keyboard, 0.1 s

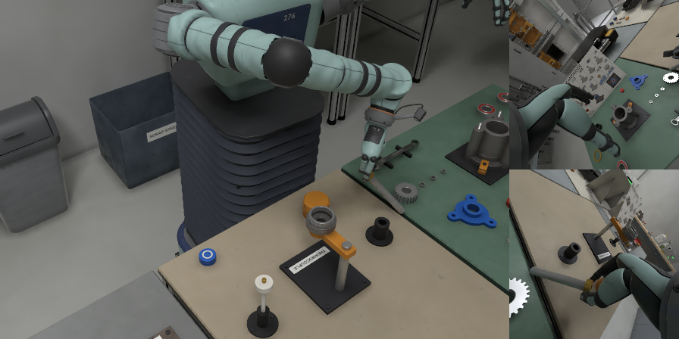R 262 839 950, 0 100 0, -47 0 -88, 12, tips 12 22 104, 13 55 105, 5 37 55. L 518 575 1203, 0 100 0, -52 0 85, 81, tips 13 10 103, 18 -89 104, 3 -90 105. Base. Camera 925, 1 66 75, 100 -1 0

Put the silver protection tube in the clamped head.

R> d7 r9 s3 x12
